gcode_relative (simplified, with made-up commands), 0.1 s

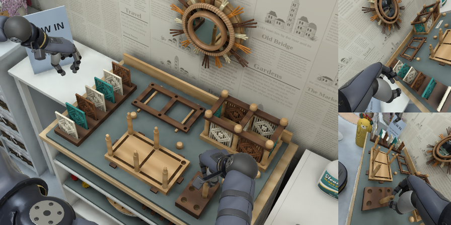R 503 -297 937, 0 0 -100, 40 91 0, 6, tips 15 31 125, 15 61 126, 7 43 74, -10 40 66, -22 39 59. L 468 257 1017, 0 0 -100, -96 26 0, 20, tips 15 -30 124, 24 -64 125, 6 -65 125, -10 -40 66, -21 -39 60. Base. Camera -23 -618 1931, 48 43 -76, 68 -74 1

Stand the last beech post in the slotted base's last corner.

T1 G91 G1 X0.0 Y0.0 Z0.0 A0.0 B0.0 C0.0 S0.0
T1 M100 (thumb) -0.3 1.7 0.3
T1 M100 (index) 0.2 -1.9 0.0
